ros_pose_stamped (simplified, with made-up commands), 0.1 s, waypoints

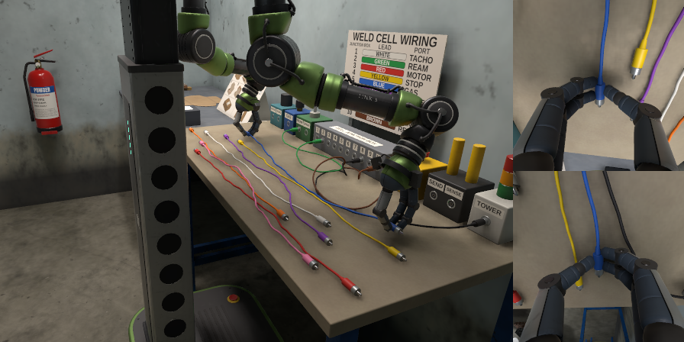R 302 -443 37, 1 0 -100, 100 9 1, 8, tips 0 -13 144, 12 12 146, -12 12 146. L 291 344 31, 6 0 -100, -100 -2 -6, 7, tips 0 15 143, 12 -10 145, -12 -9 145. Base. Camera -262 -988 436, 38 85 -37, 92 -40 2
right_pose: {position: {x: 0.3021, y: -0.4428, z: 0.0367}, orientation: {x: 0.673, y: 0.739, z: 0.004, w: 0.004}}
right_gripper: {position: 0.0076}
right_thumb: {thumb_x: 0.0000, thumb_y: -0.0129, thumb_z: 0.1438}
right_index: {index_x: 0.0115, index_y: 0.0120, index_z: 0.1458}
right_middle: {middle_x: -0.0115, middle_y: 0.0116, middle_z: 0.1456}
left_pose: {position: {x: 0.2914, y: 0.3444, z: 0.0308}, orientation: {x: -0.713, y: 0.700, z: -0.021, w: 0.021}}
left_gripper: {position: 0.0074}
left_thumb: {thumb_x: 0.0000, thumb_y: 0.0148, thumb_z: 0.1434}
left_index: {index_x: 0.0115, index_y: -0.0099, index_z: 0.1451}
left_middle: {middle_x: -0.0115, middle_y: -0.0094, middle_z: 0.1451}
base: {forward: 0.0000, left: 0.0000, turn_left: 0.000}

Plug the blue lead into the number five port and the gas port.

right_pose: {position: {x: 0.3116, y: -0.4090, z: 0.0662}, orientation: {x: 0.629, y: 0.777, z: 0.020, w: 0.014}}
right_gripper: {position: 0.0000}
right_thumb: {thumb_x: 0.0000, thumb_y: 0.0076, thumb_z: 0.1338}
right_index: {index_x: 0.0115, index_y: -0.0050, index_z: 0.1383}
right_middle: {middle_x: -0.0115, middle_y: -0.0049, middle_z: 0.1381}
left_pose: {position: {x: 0.2997, y: 0.3465, z: 0.0648}, orientation: {x: -0.675, y: 0.734, z: -0.051, w: 0.049}}
left_gripper: {position: 0.0001}
left_thumb: {thumb_x: 0.0000, thumb_y: -0.0032, thumb_z: 0.1364}
left_index: {index_x: 0.0115, index_y: 0.0052, index_z: 0.1391}
left_middle: {middle_x: -0.0115, middle_y: 0.0046, middle_z: 0.1391}
base: {forward: 0.0003, left: -0.0001, turn_left: 0.001}
